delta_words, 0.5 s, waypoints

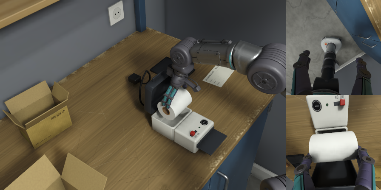R 60 644 699, -13 99 11, -66 0 -75, 78, tips 0 -44 97, 8 45 97, -8 46 97. L 188 606 248, 0 100 0, -8 0 100, 83, tips 0 50 96, 8 -49 97, -8 -49 97. Camera 794, -4 67 74, 100 6 0

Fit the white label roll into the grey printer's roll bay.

R left 5 down 29 away 10 tipaway 0 close 15t500539497i500466501m500466501 L right 0
